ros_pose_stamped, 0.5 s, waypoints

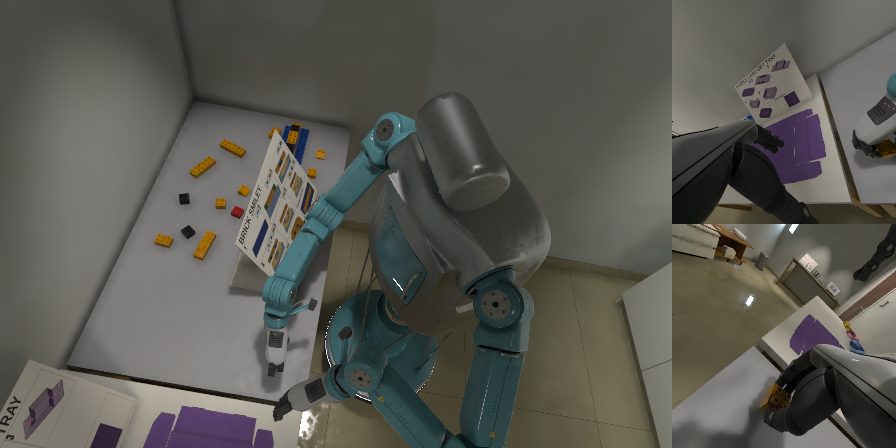R 473 80 61, 0 1 -100, 46 89 0, 27, tips 15 23 124, 22 64 126, 4 66 125. L 463 233 243, -1 0 -100, -100 0 1, 96, tips 15 12 123, 21 -106 124, 4 -106 125. Base. Camera 573 398 1232, -29 -48 -83, -92 37 11
right_pose: {position: {x: 0.4727, y: 0.0798, z: 0.0611}, orientation: {x: -0.236, y: -0.972, z: -0.002, w: 0.002}}
right_gripper: {position: 0.0267}
right_thumb: {thumb_x: 0.0146, thumb_y: 0.0230, thumb_z: 0.1245}
right_index: {index_x: 0.0220, index_y: 0.0638, index_z: 0.1259}
right_middle: {middle_x: 0.0043, middle_y: 0.0656, middle_z: 0.1250}
left_pose: {position: {x: 0.4634, y: 0.2329, z: 0.2429}, orientation: {x: 0.707, y: -0.707, z: -0.001, w: 0.002}}
left_gripper: {position: 0.0960}
left_thumb: {thumb_x: 0.0152, thumb_y: 0.0120, thumb_z: 0.1231}
left_index: {index_x: 0.0212, index_y: -0.1057, index_z: 0.1242}
left_middle: {middle_x: 0.0041, middle_y: -0.1062, middle_z: 0.1253}
base: {forward: 0.0000, left: 0.0000, turn_left: 0.000}

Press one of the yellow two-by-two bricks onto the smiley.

right_pose: {position: {x: 0.4729, y: 0.0808, z: 0.0611}, orientation: {x: -0.236, y: -0.972, z: -0.002, w: 0.002}}
right_gripper: {position: 0.0117}
right_thumb: {thumb_x: 0.0169, thumb_y: 0.0413, thumb_z: 0.1199}
right_index: {index_x: 0.0210, index_y: 0.0510, index_z: 0.1219}
right_middle: {middle_x: 0.0044, middle_y: 0.0615, middle_z: 0.1236}
left_pose: {position: {x: 0.4636, y: 0.2331, z: 0.2429}, orientation: {x: 0.707, y: -0.707, z: -0.001, w: 0.002}}
base: {forward: 0.0001, left: -0.0003, turn_left: 0.000}
